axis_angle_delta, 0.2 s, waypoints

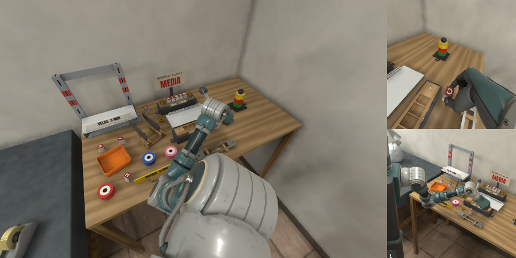R 145 -652 905, 30 -25 -92, -66 -75 -1, 10, tips 16 29 124, 16 62 125, 7 45 63, -11 43 56, -22 42 51. Base. Head -72 47. Camera 77 -81 1446, 22 -65 -73, -95 -32 0

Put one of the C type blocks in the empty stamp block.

position: 1.1 0.4 0.2; rotation: 0.01 -0.02 1.00 9.2; gripper: 0.0; thumb: 0.1 1.5 -0.4; index: 0.2 -1.3 -0.4; middle: 0.0 0.0 0.0; ring: 0.0 -0.1 0.0; little: 0.1 -0.1 0.0
base: 0.0 0.0 0.0
head: 0.1 0.0
